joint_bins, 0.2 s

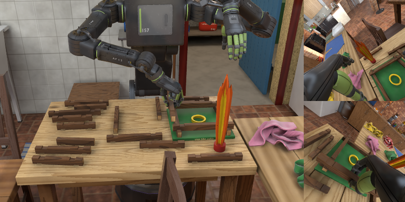R joints 79 22 -94 90 97 -48 -27, 443 45 99, -3 -1 -100, 2 100 -1, 13, tips 15 33 124, 23 61 125, 6 61 125, -10 41 57, -21 40 52. L joints 73 57 -42 121 66 -102 50, 455 259 325, 0 0 -100, -100 -2 0, 96, tips 15 12 123, 21 -106 124, 4 -106 125, -13 -107 122, -28 -104 102. Torso joints 443. Base. Camera 1632 -93 733, -89 4 -46, 5 100 -1

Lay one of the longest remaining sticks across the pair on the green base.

126 113 127 111 132 128 121 0 128 128 128 128 128 128 128 128 128 128 129 127 128 128 128 128 128 128 128 128 128 128 255 128 128 128 128 128 128 128 128 128 128 128 128 128 128 128 129 128 128 128
